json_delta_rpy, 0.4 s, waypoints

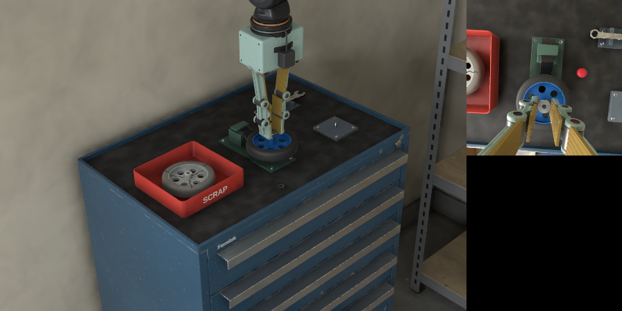R 912 150 95, 0 0 -100, -7 -100 0, 24. Camera -209 1211 1001, 65 -54 -54, -66 -75 -3

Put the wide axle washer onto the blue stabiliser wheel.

{"arm": {"position": {"x": 0.0, "y": 0.1, "z": -10.0}, "rotation": {"roll": 0.3, "pitch": 0.1, "yaw": -0.1}, "grip": 0.10}}
